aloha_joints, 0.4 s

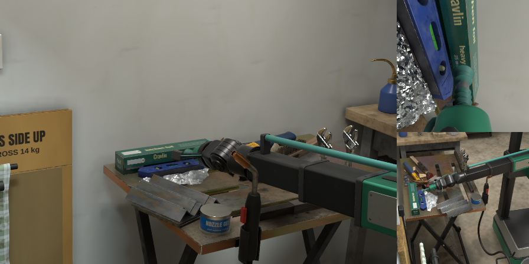R joints 83 83 132 148 -33 -12 -63, 139 -934 49, 0 -96 -29, 13 -29 95, 40. Torso joints 536. Camera 1004 478 648, -51 -80 -31, -85 52 6
[1.452, 1.452, 0.132, 0.148, -0.575, -0.214, -1.098, 1.00, 0.536]

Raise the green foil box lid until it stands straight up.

[1.451, 1.416, 0.135, 0.152, -1.249, -0.133, -0.426, 0.00, 0.536]
